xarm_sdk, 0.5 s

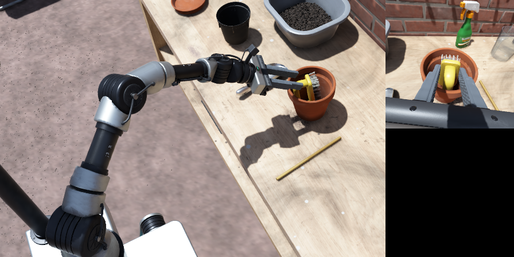R 787 249 334, 83 -21 -51, -24 -97 -1, 40. Camera 236 -700 1643, 12 58 -80, 90 -40 -16
arm.set_servo_cartesian([787.4, 249.4, 334.3, -178.9, -59.2, -15.1])
arm.set_gripper_position(264)

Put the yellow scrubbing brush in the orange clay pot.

arm.set_servo_cartesian([728.7, 264.3, 392.3, -179.0, -59.2, -15.5])
